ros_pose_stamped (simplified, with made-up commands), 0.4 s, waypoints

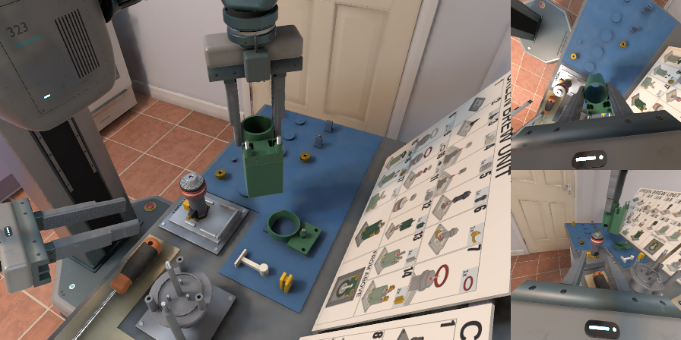R 435 -191 99, 39 86 -34, 91 -42 0, 46. L 570 8 173, 0 0 -100, 78 63 1, 52. Camera 808 -386 538, -38 61 -70, 87 49 -4
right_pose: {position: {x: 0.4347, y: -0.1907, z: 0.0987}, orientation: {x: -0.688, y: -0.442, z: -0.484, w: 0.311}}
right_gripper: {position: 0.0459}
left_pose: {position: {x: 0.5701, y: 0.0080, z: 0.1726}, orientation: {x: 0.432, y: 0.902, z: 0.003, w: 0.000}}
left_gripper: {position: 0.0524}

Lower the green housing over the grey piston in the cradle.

right_pose: {position: {x: 0.4345, y: -0.1907, z: 0.0987}, orientation: {x: -0.688, y: -0.442, z: -0.484, w: 0.310}}
left_pose: {position: {x: 0.5027, y: -0.0600, z: 0.2158}, orientation: {x: 0.089, y: 0.996, z: 0.000, w: 0.002}}
left_gripper: {position: 0.0416}
